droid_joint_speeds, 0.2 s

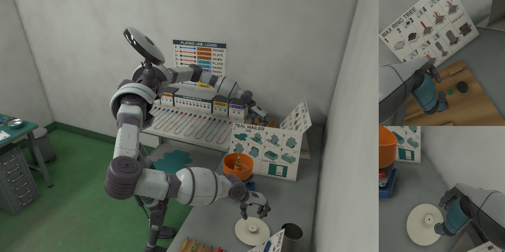R joints 98 82 -103 107 75 -33 13, 627 -474 136, 0 1 -100, 95 31 0, 52, tips 21 22 153, 34 94 154, 9 94 154. L joints 81 64 -86 79 81 -32 2, 773 494 52, 0 0 -100, -97 26 0, 15, tips 24 -33 133, 26 -83 135, 9 -54 93. Torso joints 524. Base. Camera 460 -1360 1127, -11 86 -51, 99 11 -3

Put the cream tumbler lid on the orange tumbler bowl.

[-0.24, -0.15, -0.04, -0.17, -0.13, 0.25, 0.01, 0.56, 0.000, 0.000, 0.000, 0.000, 0.000, 0.000, 0.000, 0.000, 0.000, 0.00, 0.00, 0.00, 0.00, 0.00, 0.00, 0.00, 0.87, 0.000, 0.000, 0.000, 0.000, 0.000, 0.000, 0.000, 0.000, 0.000, 0.000, 0.000, 0.000, 0.00]
